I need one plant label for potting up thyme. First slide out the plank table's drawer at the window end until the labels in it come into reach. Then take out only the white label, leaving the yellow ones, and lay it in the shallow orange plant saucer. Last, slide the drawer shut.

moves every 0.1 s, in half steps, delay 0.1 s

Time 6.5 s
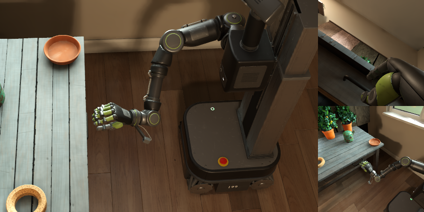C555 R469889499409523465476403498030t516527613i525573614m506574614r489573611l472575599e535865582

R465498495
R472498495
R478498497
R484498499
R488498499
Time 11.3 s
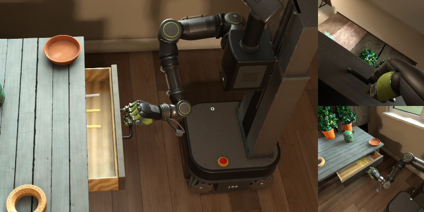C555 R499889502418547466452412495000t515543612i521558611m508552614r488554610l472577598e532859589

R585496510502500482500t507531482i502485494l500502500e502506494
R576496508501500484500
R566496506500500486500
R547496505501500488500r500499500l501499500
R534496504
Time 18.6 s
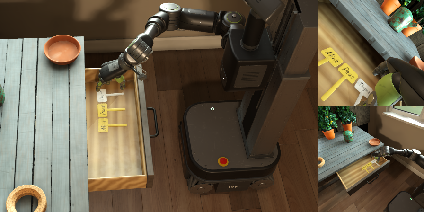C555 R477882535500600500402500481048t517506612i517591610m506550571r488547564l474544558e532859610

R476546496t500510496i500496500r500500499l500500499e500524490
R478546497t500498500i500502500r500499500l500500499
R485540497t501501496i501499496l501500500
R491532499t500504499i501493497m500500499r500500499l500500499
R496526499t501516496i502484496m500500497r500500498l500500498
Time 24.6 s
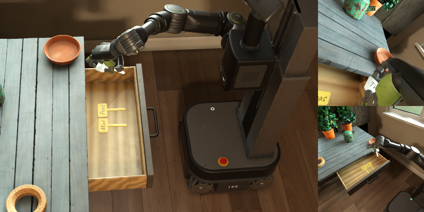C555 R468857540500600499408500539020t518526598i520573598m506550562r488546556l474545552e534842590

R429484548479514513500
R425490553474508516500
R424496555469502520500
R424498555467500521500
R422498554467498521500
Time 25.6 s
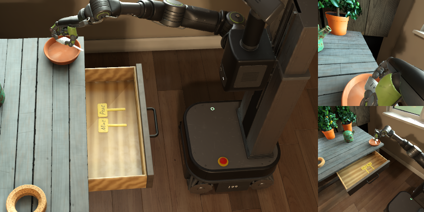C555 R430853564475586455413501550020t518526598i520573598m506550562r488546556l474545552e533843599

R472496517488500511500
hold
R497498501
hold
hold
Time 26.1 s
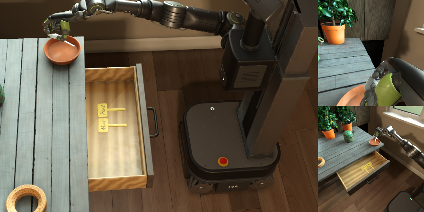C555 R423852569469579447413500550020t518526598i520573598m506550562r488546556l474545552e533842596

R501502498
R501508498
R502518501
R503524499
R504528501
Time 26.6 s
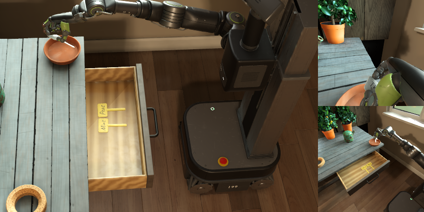C555 R423855569469579448413499550020t518526598i520573598m506550562r488546556l474545552e533844599

R504526501
R504522501e497526515
R502516501t500504499i501495499r500501499
R501508503t499501500i500498500r500500499
R503500499t500495501i499507501m500500503r500500502l500500501
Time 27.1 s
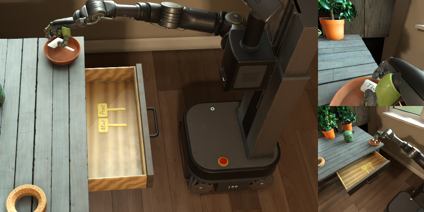C555 R423861569469579448414499550015t519528597i521569597m506550562r488546556l474545552e532851604

Rt500492502i499511501m500500505r500498503l500499504
Rm500500505r500500505
Rt500496500m500500505r500500504
Rm500500504
Rm500500503r500500503l500500503
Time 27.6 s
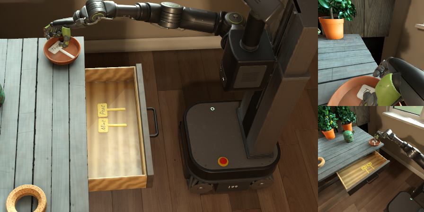C555 R423861569469579447414499550027t519521598i520579598m506550567r488546560l474544555e532851604

Rm500500502
hold
hold
R501488498
R504476498
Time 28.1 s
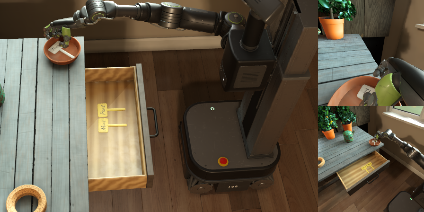C555 R423861569469579447413499550028t518521598i520580598m506550570r488546563l474544558e532851604

R513468495502498501500
R526466491503496499500
R548472482507492500500
R571484473512488501500
R592504471516486498500
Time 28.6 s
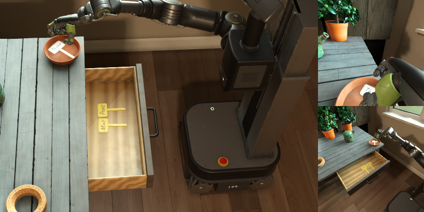C555 R430854567471581449412497547028t518521598i520580598m506550570r488546563l474544558e532850608

R603514466518484498500e515534563
R610520463518482498500
R611518461518480498500
R611520461518480498500
R609518460518482498500
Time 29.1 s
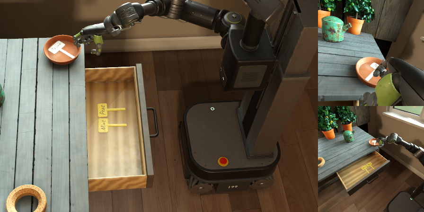C555 R457858558477588458406491533028t518521598i520580598m506550570r488546563l474544558e535857624

R611518461518482498500e506506516
R611518461519482496500e503506509
R611520461519480496500e501502503
R611518461518480498500e498498499
R611518461520482499500e493498488
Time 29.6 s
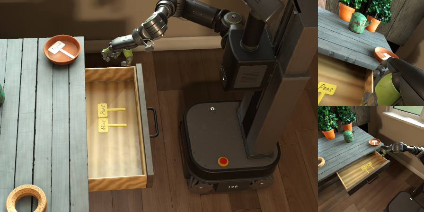C555 R484863549483594470402488516028t518521598i520580598m506550570r488546563l474544558e537858628

R610518459520482499500
R610518459518482498500e493464478
R608520462518482498500e497444483
R600528471518482498500e502438487
R587542479518482498500e505444486
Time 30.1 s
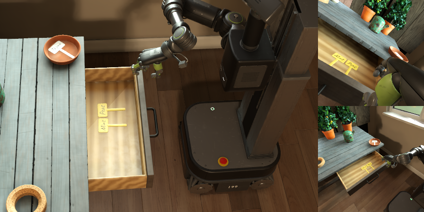C555 R512868540486598483401486499028t518521598i520580598m506550570r488546563l474544558e536852625

R569564494517484497500e503474495
R549580506516486498500
R532592517514486497500
R516590518511488498500
R499578516508492498500
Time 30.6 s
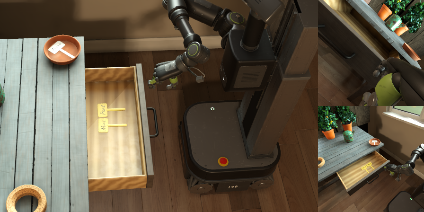C555 R526887541489599495402488484028t518521598i520580598m506550570r488546563l474544558e537847624

R482560509506494502500
R458542501502498504500
R441526494499498509500e502518504
R423516489496500517500e500518500
R409514489495500521500e499516497
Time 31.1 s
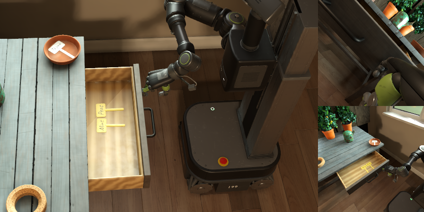C555 R517899542484599497403484480028t518521598i520579598m506550570r488546563l474544558e537853627

R400514488495500525500i499501500e498514499
R398512486494500527500e496516495
R395510487493502529500
R395506487494502530500i500501499
R395500487493500532500
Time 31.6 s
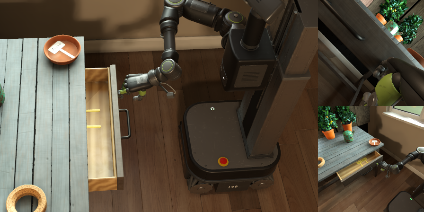C555 R491903539462592493410461481027t518521598i519579598m506550570r488546563l474544558e536857626

R398492486491500530500
R401488486491500530500
R406488485494500527500i499504501e492524473
R420490487495500521500e492522473
R432492490496500517500i499505501
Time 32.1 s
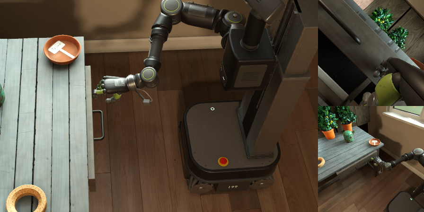C555 R466901535440579489422439483027t518521598i520577597m506550570r488546563l474544558e534860620

R450494492
R465494495497500505500i499505501
R478498497
R485498497
Ri499504500
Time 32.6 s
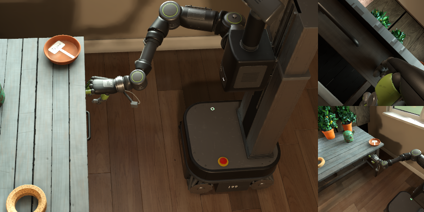C555 R455900534435575487427434484027t518521598i519579598m506550570r488546563l474544558e533862615

hold
Ri499504500
Ri499504500
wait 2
R498498499
hold
R497498498
R497498498
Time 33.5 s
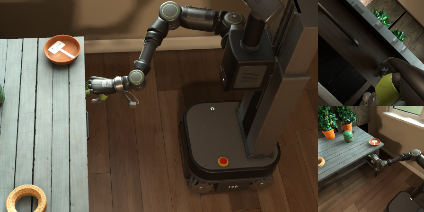C555 R454900534435575487427434484028t518521598i519580598m506550570r488546563l474544558e533862614

hold
R498498499
R498498499
R497498498i499503500
R497498498
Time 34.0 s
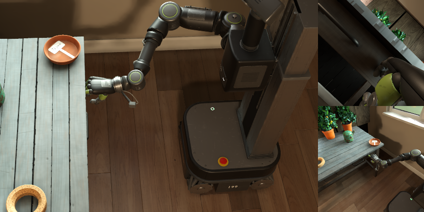C555 R453900534435575487427434484028t518521598i519580598m506550570r488546563l474544558e533862614

R497498498
hold
R496500499
hold
R494500498i499504500
hold
R500500500500500500500
R500502500501500498500
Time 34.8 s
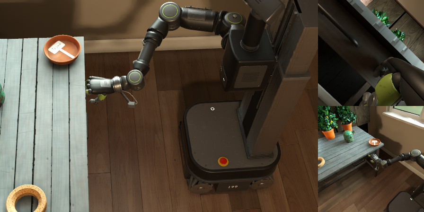C555 R453900534435574487427433485027t518521598i519578597m506550570r488546563l474544558e533862613

Ri499505501
Ri499505501
hold
hold
R512500501502502497500t500498500i499507500
R529500503t499492506i497514505
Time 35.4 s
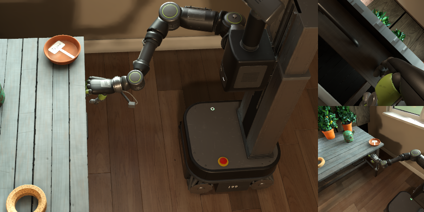C555 R453900534434574487427433484028t518521598i519580598m506550570r488546563l474544558e533862614

R557500505t498491509i497511507
R578500509i499503506
R588498509
R584498508e510506531
R566500506e507506522
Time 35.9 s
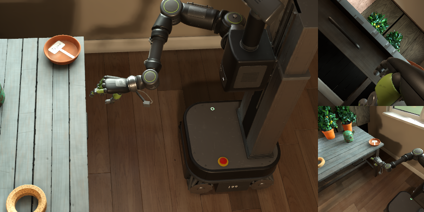C555 R469900536435575488427434484042t517511607i517590605m506550570r488546563l474544558e534860619

R547502505i500499500
R528500502
hold
hold
hold
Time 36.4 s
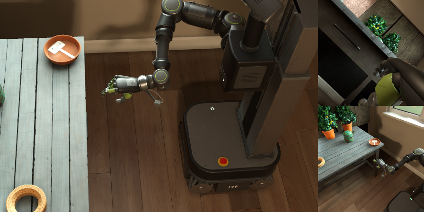C555 R477900537435575488426434484042t517511607i517589605m506550570r488546563l474544558e535861623

R501500498
hold
R501500498
R501500498
hold
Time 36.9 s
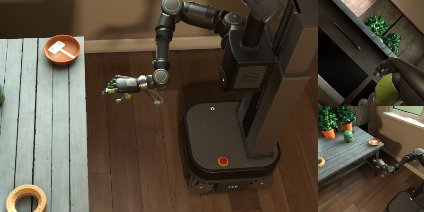C555 R477900537435575488426434484042t517511607i517589605m506550570r488546563l474544558e535861622

hold
hold
hold
hold
hold
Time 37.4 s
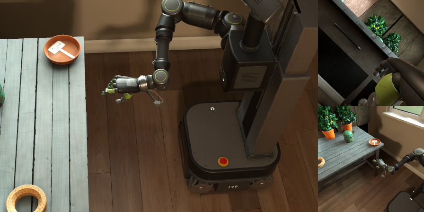C555 R477900537435575488426434484042t517511607i517589605m506550570r488546563l474544558e535861622

done
